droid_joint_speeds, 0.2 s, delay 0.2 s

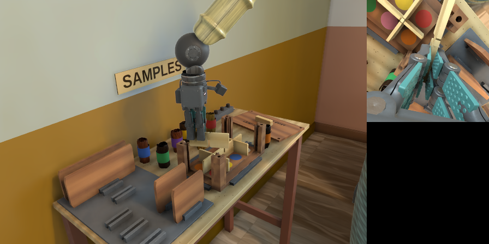R joints 151 4 31 115 -25 -45 17, 608 4 156, -1 0 -100, -47 88 1, 5. Torso joints 504. Camera 125 539 507, 65 -65 -40, -73 -68 -6

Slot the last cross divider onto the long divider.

[0.01, 0.11, -0.41, 0.01, 0.10, 0.11, 0.19, 1.00, -0.001]
